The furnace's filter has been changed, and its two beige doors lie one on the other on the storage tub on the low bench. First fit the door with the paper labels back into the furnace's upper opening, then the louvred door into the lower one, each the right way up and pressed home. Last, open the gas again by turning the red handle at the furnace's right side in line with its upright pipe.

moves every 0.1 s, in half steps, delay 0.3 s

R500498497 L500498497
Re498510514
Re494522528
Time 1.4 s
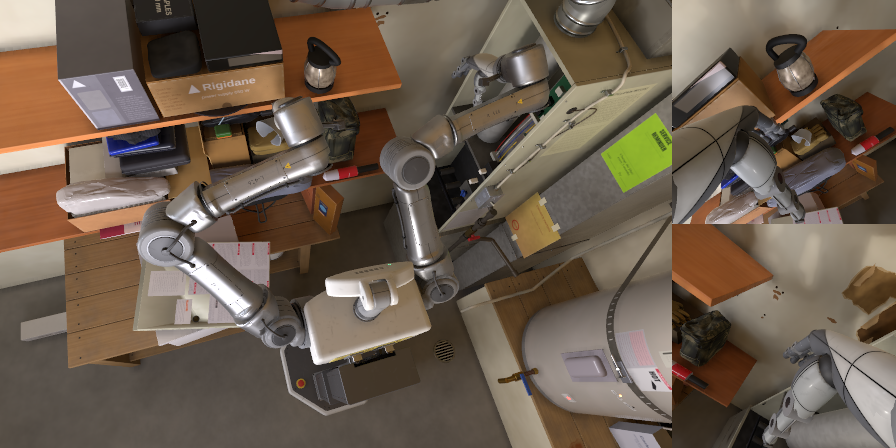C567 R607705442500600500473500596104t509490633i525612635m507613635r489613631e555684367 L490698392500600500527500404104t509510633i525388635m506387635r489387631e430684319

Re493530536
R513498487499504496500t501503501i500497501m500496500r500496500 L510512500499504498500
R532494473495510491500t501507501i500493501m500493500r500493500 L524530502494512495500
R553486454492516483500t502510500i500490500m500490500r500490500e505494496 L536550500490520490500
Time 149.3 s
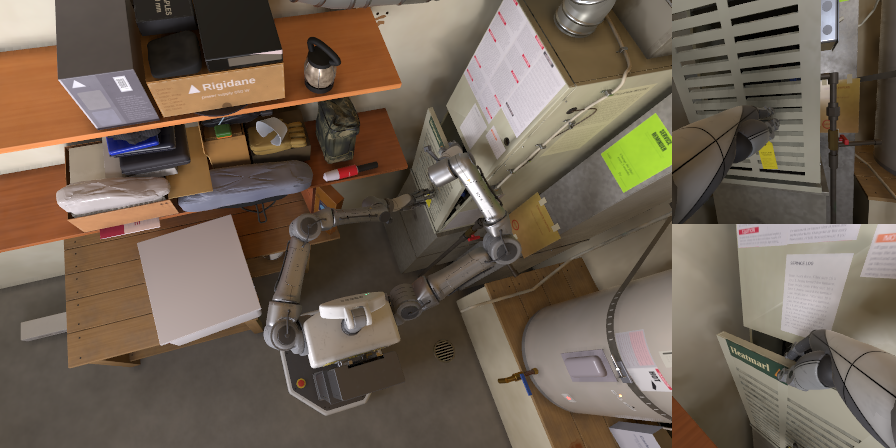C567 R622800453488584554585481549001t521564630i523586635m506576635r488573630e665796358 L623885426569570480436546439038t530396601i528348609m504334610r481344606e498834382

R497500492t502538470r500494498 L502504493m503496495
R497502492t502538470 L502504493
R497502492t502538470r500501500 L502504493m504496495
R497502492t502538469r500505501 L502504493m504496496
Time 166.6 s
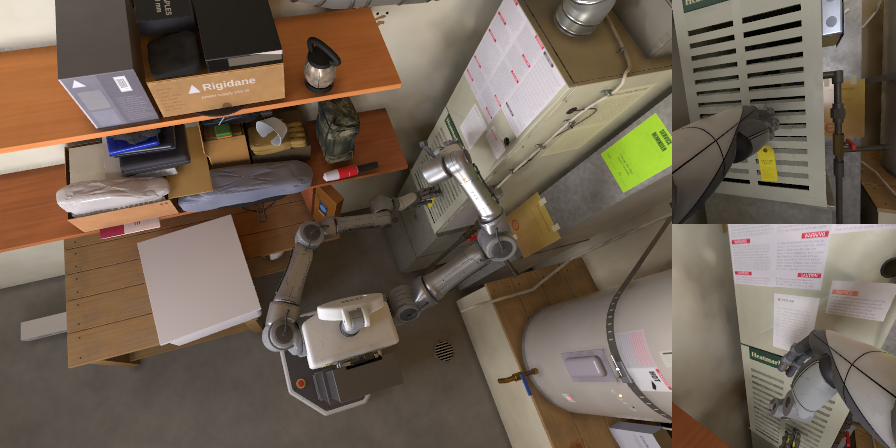C567 R616784445493582557590480540042t514522634i524580635m507580635r488581631e658788359 L631886430571568482438549439036t530396601i528348609m508339615r481344605e504852382

hold
L522484493m491496495e518526494
Lm491498497e518526494
L522480493m490499498
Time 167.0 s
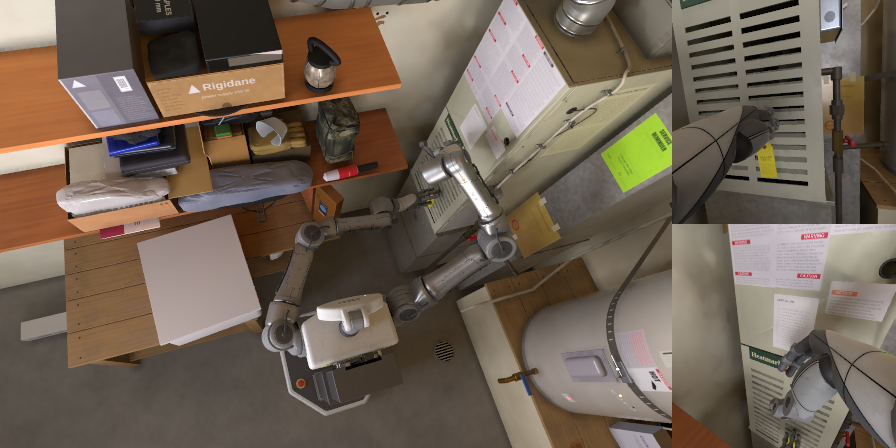C567 R616783444493582557590480539042t514522634i524580635m507580635r488581631e658788359 L631889429570569482437549439039t530396601i528348609m510333609r481344605e505852382

Lm489498496
Lm489498496
Lm488499497
Lm487497496
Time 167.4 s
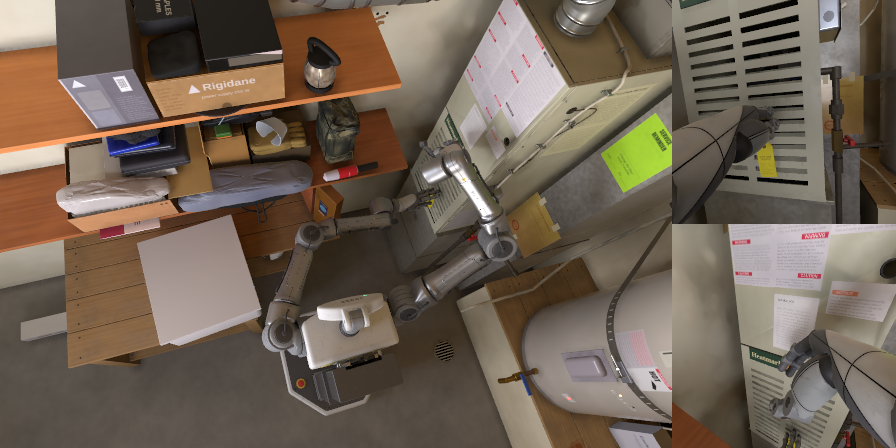C567 R615783445493582557590480540042t514522634i524580635m507580635r488581631e658787359 L631889429571568482437549440039t530396601i528348609m510334609r481344605e504854382

Lm486496495
hold
Lm485497496
Lm485498497
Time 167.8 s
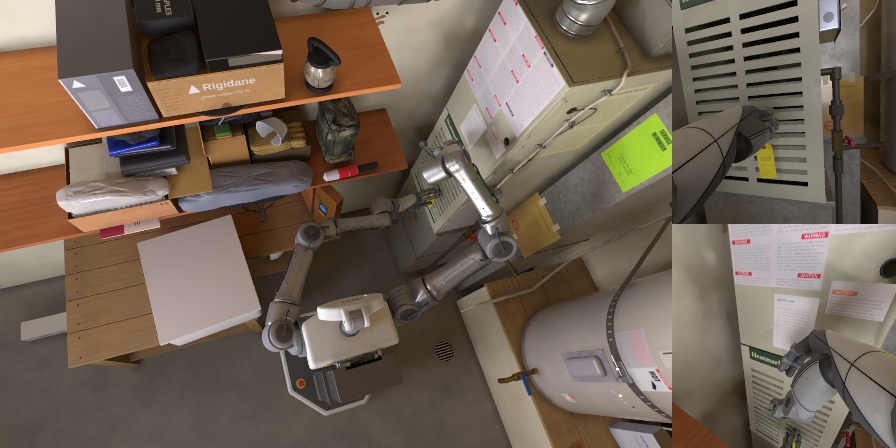C567 R616783444493582557590480540042t514522634i524580635m507580635r488581631e658787359 L631888429571568483438550440038t530396601i528348609m509334608r481344605e504854382

Lm484498497
Lm484499498
Lm484500500
Lm484501500
hold
Lm484501499
Lm484501499
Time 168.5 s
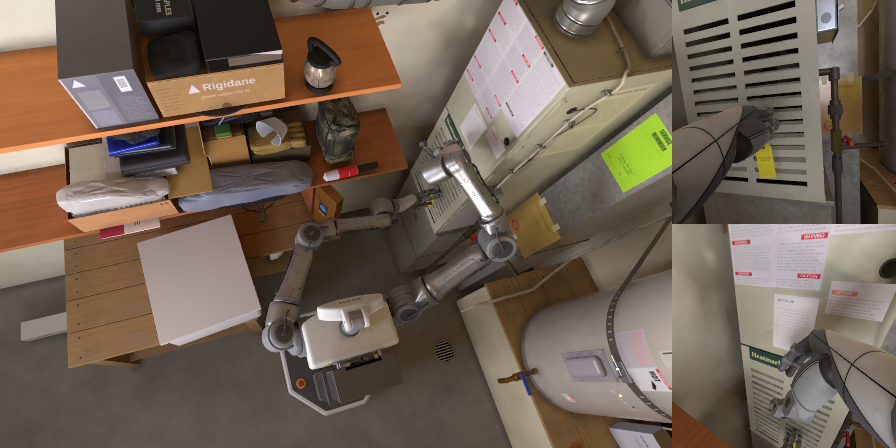C567 R615783444493582557590480540042t514522634i524580635m507580635r488581631e658787359 L631888429571568483437550440039t530396601i528348609m506333609r481344605e504854382

hold
L522486496m484501499
hold
Lm484501500
Lm483502500
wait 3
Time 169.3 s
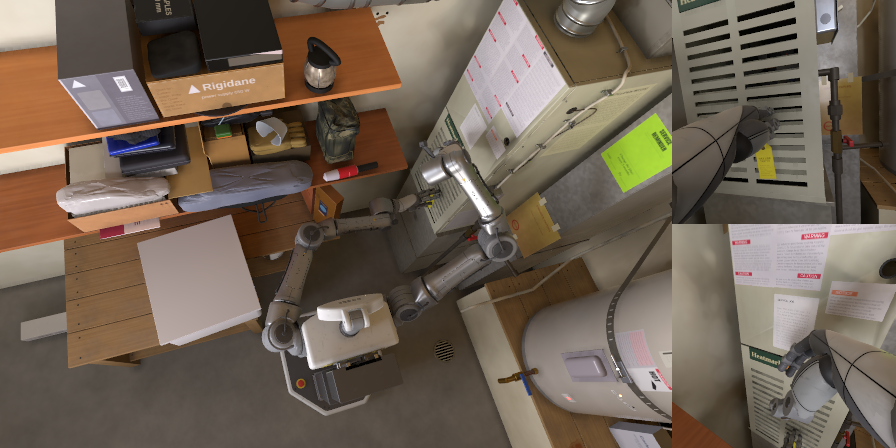C567 R615783444493582557590480540042t514522634i524580635m507580635r488581631e658787359 L631888429571568483437550441039t530396601i528348609m505334610r481344605e504854382

hold
Lm484502501
hold
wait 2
Lm484502499
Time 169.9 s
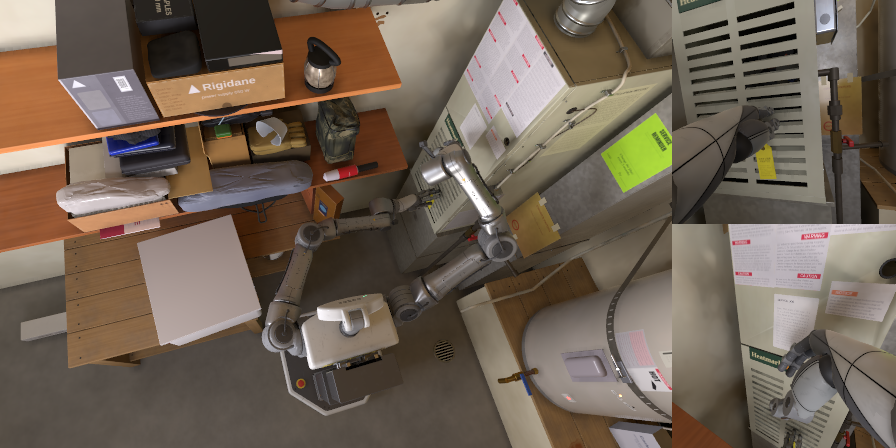C567 R615783444493582557590480540042t514522634i524580635m507580635r488581631e658787359 L631888429571568483437551441038t530396601i528348609m505334609r481344605e504854382

Rt500499500m500501500 Lm484501499
R510516500499500506500t499496500i500504500m500504500r500504500 L511486491m484502500
R514536499500502510500t499492500i500507500m500507500r500507500 L495486484e494454505
R516556498501504517500i500507500m500507500r500507500 L476490476
R510568490501506524500 L454496460m499500500
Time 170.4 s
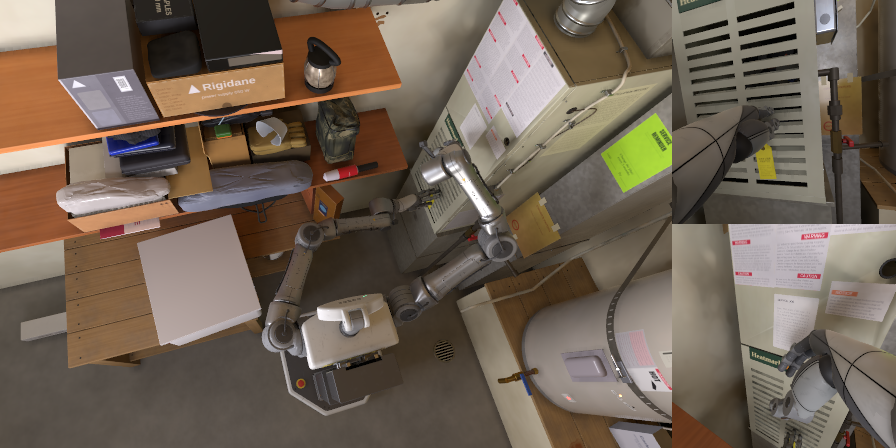C567 R615783444493582557590480540043t514521634i524580635m507580635r488581631e658787359 L631888429571568483437551441038t530396601i528348608m505334609r481344605e504854382

R501572484501508527500 L434486448m508499500
R498574484500508526500 L422480439m509499500
R500578487498510524500 L418476437m510499500
R504580489497512525500e527530486 L424476438
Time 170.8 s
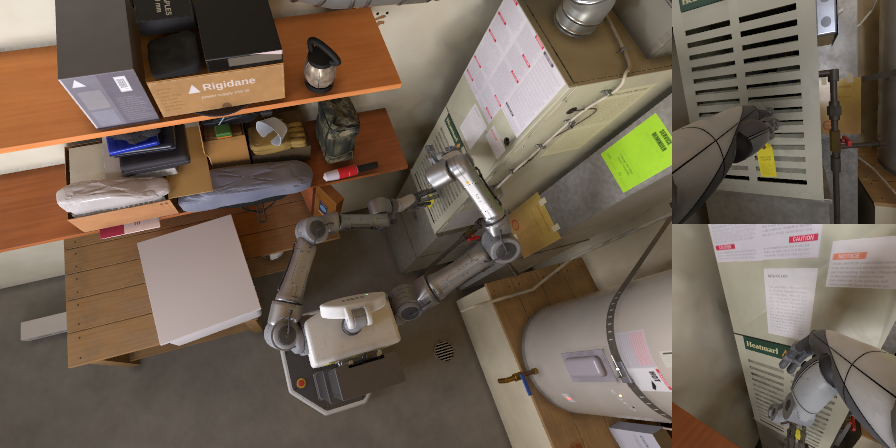C567 R619795445485580557593491537057t513514634i524588635m507588635r488588631e664794358 L628887427570569482436548440038t530396601i528348608m492335610r479344605e504833381

R509580488496514524500 L428474440
R506578485496514524500 L426474438
R501580484496516524500 L424474438e446442476
R498578484494516522500 L422474439e446444473
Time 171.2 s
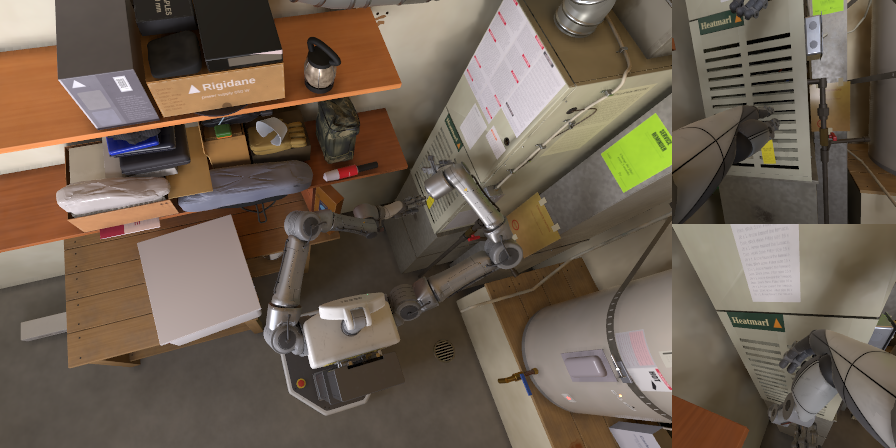C567 R618812442474577559595509530058t513514634i524588635m507589635r488589631e670802356 L611882415569570481436547439038t530396601i528348608m504334610r481344605e495811377

R498576484496516521500 L425474442
R499576486496516521500 L427476445
R499564488496514518500 L438480450
R499548488497510512500 L454484460
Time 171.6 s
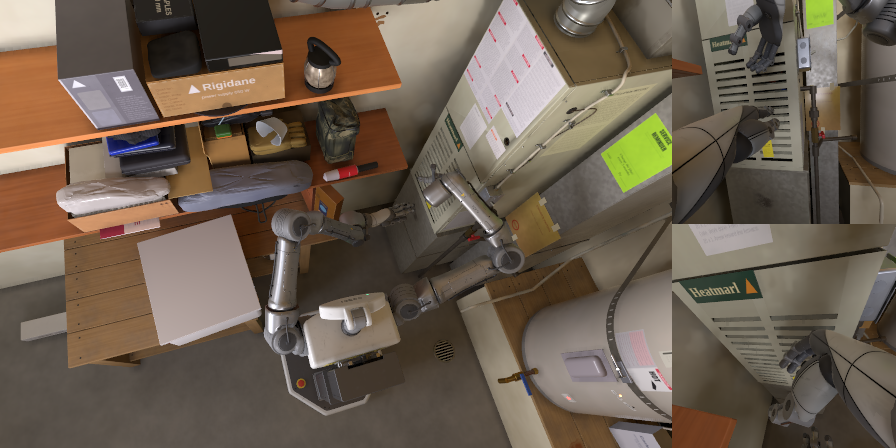C567 R619829440468573560595526518058t513514634i524588635m507589635r488589631e674808353 L596877403568571481435546439038t530396601i528348608m504334610r481344605e485797371

R498528491498506507500 L470490475
R499510496498502504500
hold
hold
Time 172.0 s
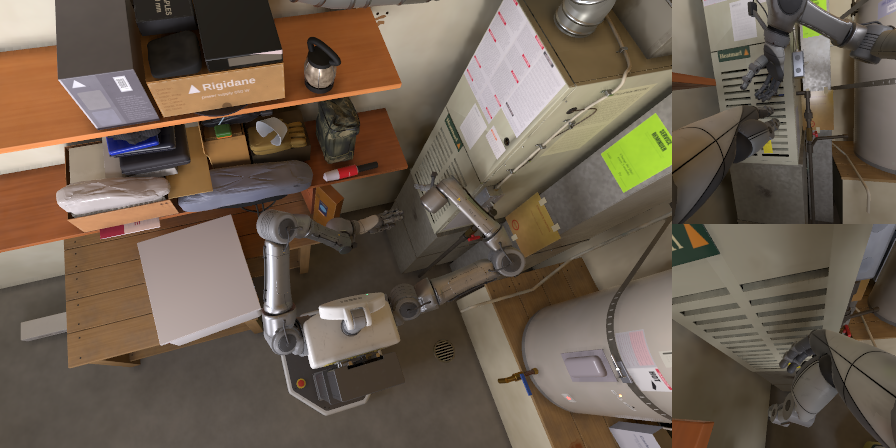C567 R619843438465570562592539508058t513514634i524588635m507589635r488589631e677812351 L583872394568571481435546439038t530396601i528348608m504334610r481344605e475789366

hold
hold
hold
hold
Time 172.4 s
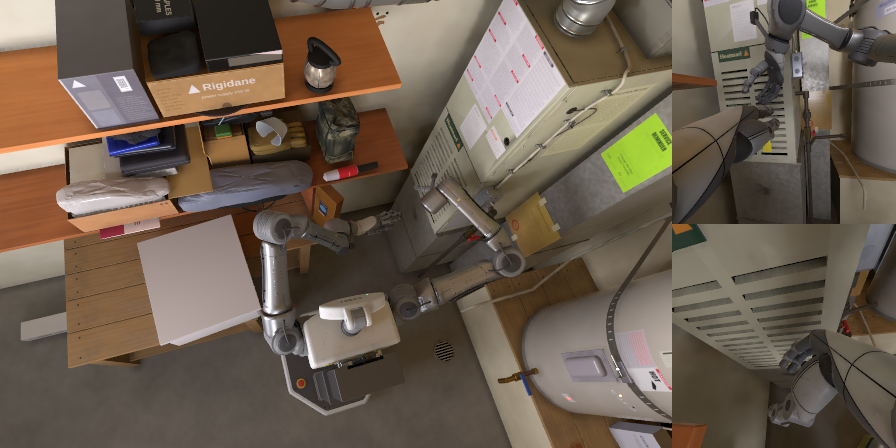C567 R619845438465570562591541506058t513514634i524588635m507589635r488589631e677812351 L582872393568571480435546440038t530396601i528348608m504334610r481344605e473789366

Re501508507
hold
hold
Re501510507
hold
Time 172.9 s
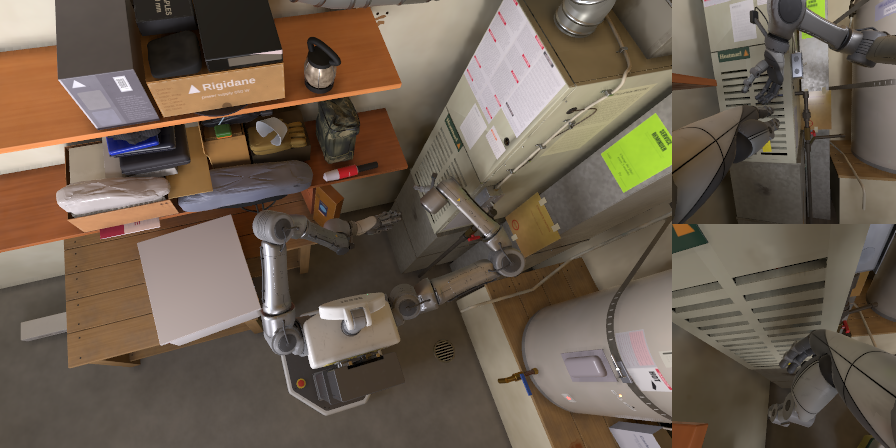C567 R619845437465570562591540506058t513514634i524588635m507589635r488589631e677813351 L582872393568571480435546440038t530396601i528348608m504334610r481344605e473789366

hold
Re501510507
hold
Re501510507
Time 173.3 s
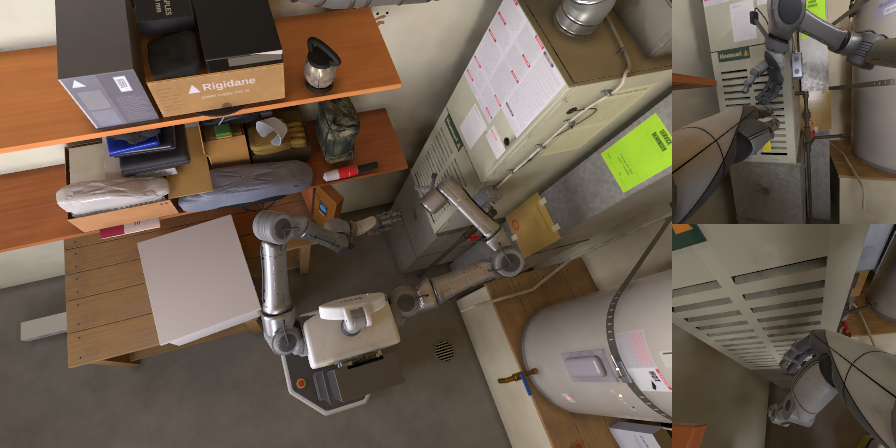C567 R619845438465570562591540506058t513514634i524588635m507589635r488589631e677815352 L582872393568571480435546440038t530396601i528348608m504334610r481344605e473789366

hold
Re502514509
hold
Re501518512
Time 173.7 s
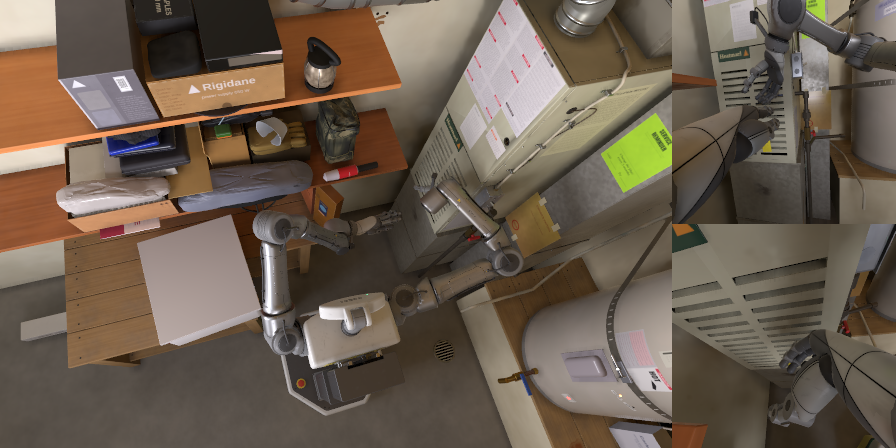C567 R619845438465570562591540506058t513514634i524588635m507589635r488589631e677816353 L582872393568571480435546440038t530396601i528348608m504334610r481344605e473789366

Re501522514
Re502526516
Re499526518
Re500534523
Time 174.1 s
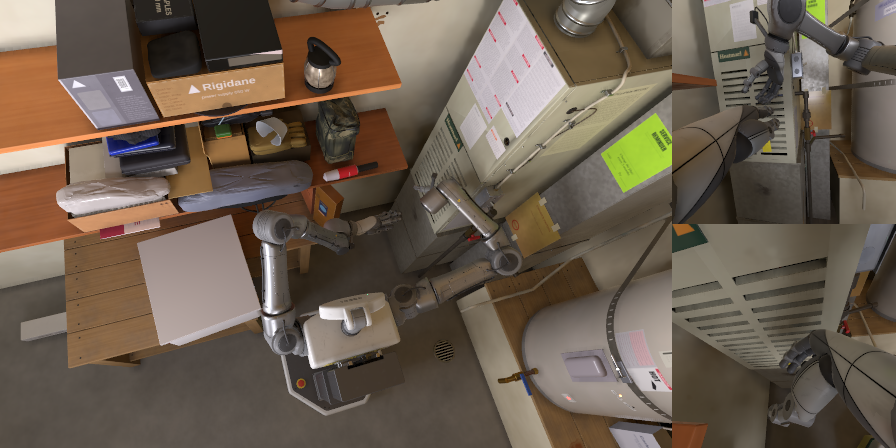C567 R619845437465570562591540506058t513514634i524588635m507589635r488589631e678819355 L582872393568571480435546440038t530396601i528348608m504334610r481344605e473789366

Re499544528
R498498497e497558538
Re495566542
hold
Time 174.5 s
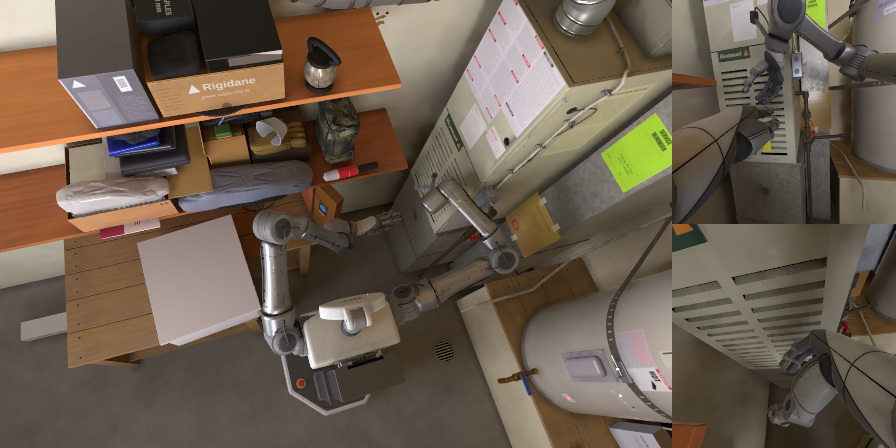C567 R619845437465570562591540506058t513514634i524588635m507589635r488589631e678824358 L582872393568571480435546440038t530396601i528348608m504334610r481344605e473789366

Re497522515
R498496497
hold
hold
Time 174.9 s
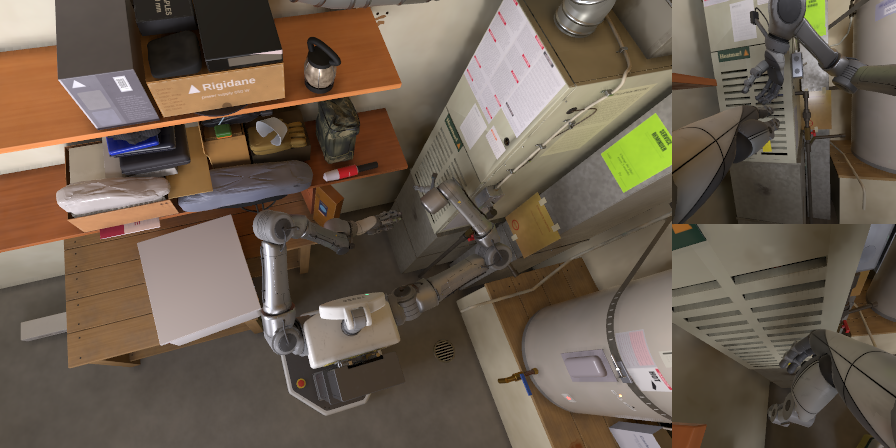C567 R619845438464570562591541506058t513514634i524588635m507589635r488589631e678835364 L582872393568571480435546440038t530396601i528348608m504334610r481344605e473789366

hold
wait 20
R502520486501502507500e515478461
R502544473501504514500e524488443
R503558462500506520500e527534454
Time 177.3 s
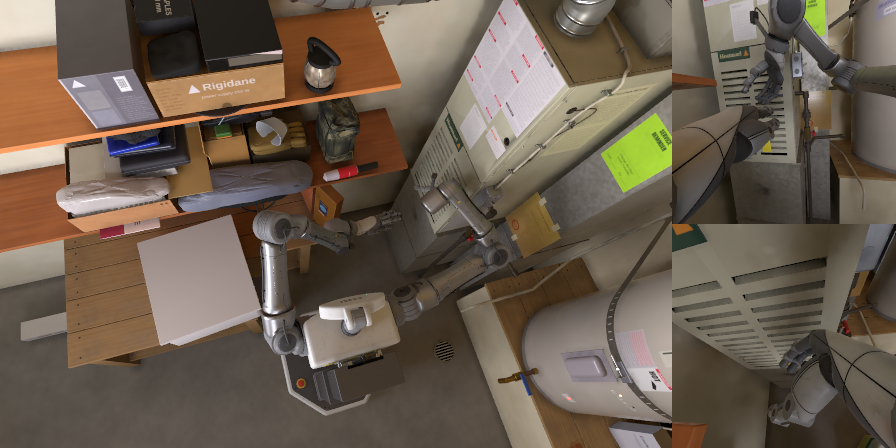C567 R619845438465570562591540506058t513514634i524588635m507589635r488589631e677836365 L582872393568571480435546440038t530396601i528348608m504334610r481344605e473789366

R505564461499508521500
R512572457498510524500e525590463
R522576453500512526500e529594439 L499498498e500504503
R534574446501514527500e529596419 Le503500500
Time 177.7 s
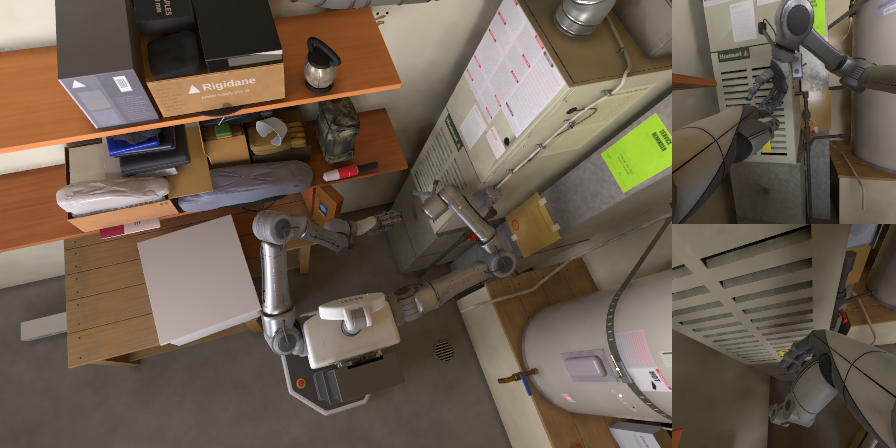C567 R619853433460566563587548504058t513514634i524588635m507589635r488589631e682837357 L582872392568571480435546440038t530396601i528348608m504334610r481344605e473789366

R543568444499516528500e525594405
R554562445501518527500e513598399
R560556451502520526500e501608398
R567550453502522526500
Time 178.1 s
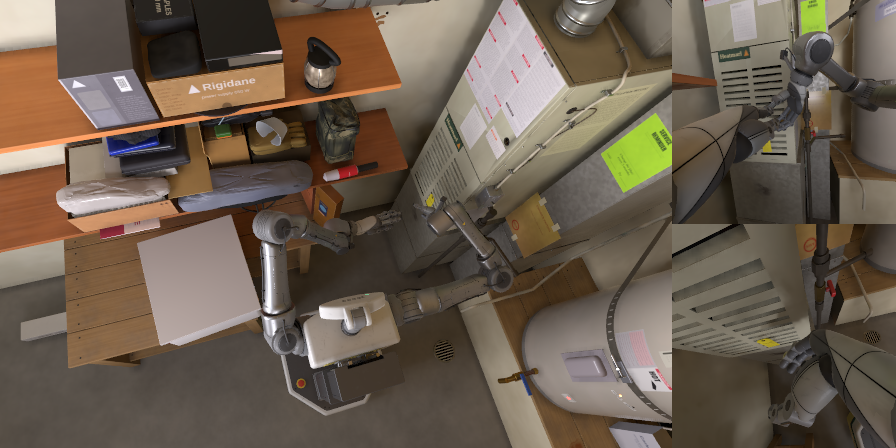C567 R624868424454558567576564497058t513514634i524588635m507589635r488589631e687857345 L582872393568571480435546440038t530396601i528348608m504334610r481344605e473788366

R573544453502522526500
R576540454504522525500
R577536455504522522500
R581530457504522522500
